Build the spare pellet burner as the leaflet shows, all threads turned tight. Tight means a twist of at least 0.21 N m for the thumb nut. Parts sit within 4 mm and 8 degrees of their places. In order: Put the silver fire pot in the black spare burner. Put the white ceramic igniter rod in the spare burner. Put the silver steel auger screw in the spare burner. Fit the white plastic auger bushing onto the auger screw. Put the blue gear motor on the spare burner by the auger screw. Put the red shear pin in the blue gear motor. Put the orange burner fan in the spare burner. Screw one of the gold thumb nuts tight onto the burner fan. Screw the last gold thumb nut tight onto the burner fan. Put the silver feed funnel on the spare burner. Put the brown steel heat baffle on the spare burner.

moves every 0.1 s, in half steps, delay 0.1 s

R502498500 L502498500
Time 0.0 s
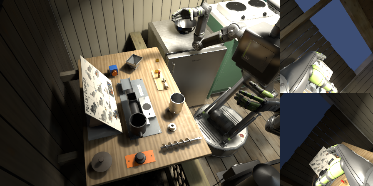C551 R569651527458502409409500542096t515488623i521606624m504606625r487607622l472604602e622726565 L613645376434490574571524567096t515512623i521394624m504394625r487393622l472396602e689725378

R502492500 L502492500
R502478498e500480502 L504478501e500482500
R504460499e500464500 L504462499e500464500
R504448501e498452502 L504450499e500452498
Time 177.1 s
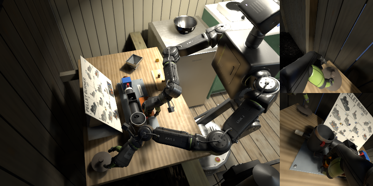C551 R522730400501600498400501501018t518526624i516576626m506544574r490541566l478539559e552684479 L467716329426565515519499598035t515488624i515419625m506456574r490460566l479461560e584678333

R502500557i499493499
R476500536i499487499
R449498511t499499500i500490499
R454498481i500498500
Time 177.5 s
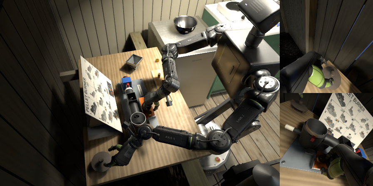C551 R516730408502600499400502502015t516525624i515567625m506544574r490541566l478539559e551684485 L468715330425565515519500598035t515488624i515419625m506456574r490460566l479461560e584678333

R478500462i500501500
R494498455i500503500
R505498452t510505501
R530496465t516510501e503494470
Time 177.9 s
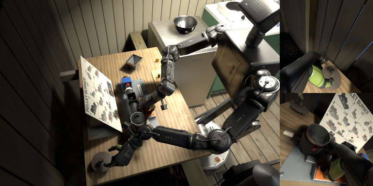C551 R515730399502600499400502501024t511517625i515569625m506544574r490541566l478539559e552683476 L468715330425565515519500598035t515488624i515419625m506456574r490460566l479461560e584678333

R551498489t514515500
R548498519t503506499
R528498541t498500500
R511498551t496498500
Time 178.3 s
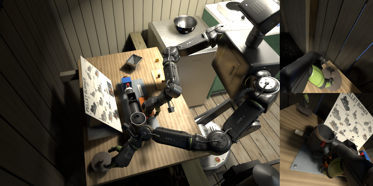C551 R522730402501600499400501501020t517526624i516579626m506544574r490541566l478539559e552684479 L467716329426565515519499598035t515488624i515419625m506456574r490460566l479461560e584678333

R502500557i499493499
R478500536i499488499
R449498511i500490499
R454498481i500498500
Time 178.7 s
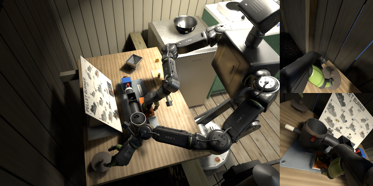C551 R517730408502600499400502502016t515525624i515568625m506544574r490541566l478539559e551684485 L468715330425565515519500598035t515488624i515419625m506456574r490460566l479461560e584678333

R478498462i500501500
R494498453
R505498452t510504500e504490454
R530496465t516510500
